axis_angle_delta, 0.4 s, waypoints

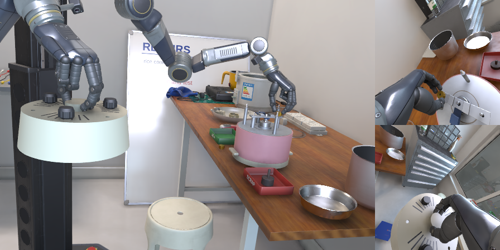R 408 -268 306, 0 0 -100, 99 15 0, 32, tips 14 23 124, 23 69 125, 6 71 125, -10 43 56, -22 42 51. L 511 529 193, -1 0 -100, -99 -12 1, 18, tips 16 -31 124, 24 -64 125, 6 -63 125, -10 -42 57, -22 -42 51. Base. Camera 927 -674 460, -53 80 -28, 81 58 9

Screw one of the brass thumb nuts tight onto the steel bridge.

right position: 0.0 0.0 0.0; gripper: 1.7; thumb: 0.3 2.7 -0.8; index: -0.2 -1.2 -0.3; middle: 0.0 -1.3 -0.4; ring: 0.0 0.0 0.0; little: 0.1 -0.1 0.1
left position: 0.1 -0.1 0.0; rotation: 0.00 0.00 1.00 44.3; gripper: 2.0; thumb: 0.0 0.1 0.0; index: 0.0 -0.1 0.0; middle: 0.0 0.1 0.0; ring: 0.0 0.0 0.4; little: 0.0 0.2 0.4
base: 0.0 0.0 0.0
